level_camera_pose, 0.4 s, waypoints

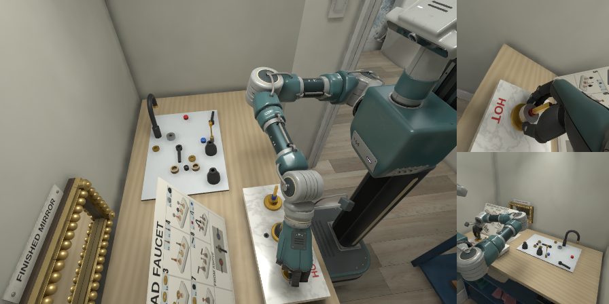R 153 631 187, -2 100 -2, -12 -2 -99, 30, tips 15 25 124, 24 70 126, 6 70 125, -10 42 57, -21 41 51. Base. Camera 717, -2 74 68, 100 2 0
R538658297498600498488498401030t500500500i500500500m500500500r500500500l500500500 B500500500

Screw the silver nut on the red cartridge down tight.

R538658297499600498421497439015t501511498i499494499m500494498l500501499
